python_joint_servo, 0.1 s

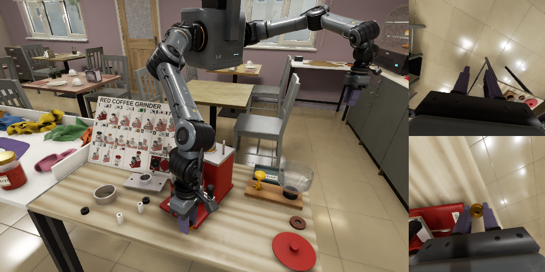R joints 81 51 -123 43 -56 23 -104, 506 -613 817, 0 0 -100, 26 -97 0, 28. L joints 108 22 -122 65 -74 25 -4, 619 241 1029, 0 0 -100, 71 -71 0, 34. Torso joints 439. Base. Camera 856 -882 1344, -64 61 -47, 68 73 1
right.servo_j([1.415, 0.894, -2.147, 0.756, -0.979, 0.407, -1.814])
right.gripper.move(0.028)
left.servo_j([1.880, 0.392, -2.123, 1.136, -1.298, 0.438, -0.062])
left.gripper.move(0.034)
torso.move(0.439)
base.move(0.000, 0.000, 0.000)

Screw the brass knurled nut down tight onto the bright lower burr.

right.servo_j([1.549, 0.966, -2.144, 0.874, -1.089, 0.356, -1.833])
right.gripper.move(0.022)
